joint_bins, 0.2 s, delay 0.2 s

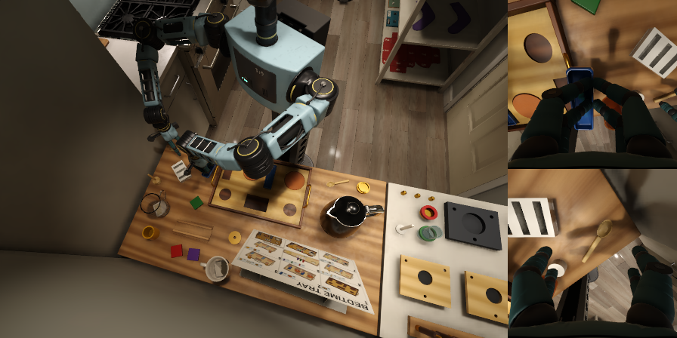R joints 92 55 -121 104 -96 61 -29, 443 -260 72, 0 0 -100, -19 -98 0, 110, tips 19 -63 131, 19 63 131, -19 64 131, -19 -63 131. L joints 92 5 -115 85 -85 65 8, 433 -36 105, 1 0 -100, 33 -95 1, 0, tips 19 7 130, 19 -7 130, -19 -6 131, -19 7 131. Torso joints 763. Base. Camera 511 470 1035, -22 -34 -92, -71 70 -9

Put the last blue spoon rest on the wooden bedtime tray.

128 128 128 128 128 128 128 250 128 128 128 128 128 128 128 128 128 128 128 128 128 131 128 135 124 128 78 0 128 128 128 128 128 128 128 128 128 128 128 128 128 128 128 128
